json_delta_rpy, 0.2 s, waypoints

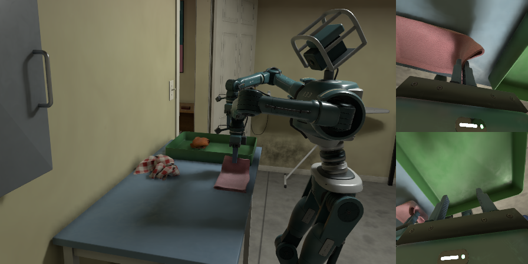R 401 -306 161, 0 0 -100, -33 -94 0, 65. L 387 -44 64, 2 5 -100, -14 -99 -5, 5. Base. Camera 459 1408 561, 6 -97 -25, -100 -7 2

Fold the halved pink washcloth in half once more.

{"right": {"position": {"x": 0.0, "y": -0.2, "z": -0.3}}, "left": {"position": {"x": 0.4, "y": 2.5, "z": 6.3}, "rotation": {"roll": -0.5, "pitch": 0.4, "yaw": 0.0}, "grip": 0.02}, "base": {"forward": 0.0, "left": -0.1, "turn_left": 0.0}}
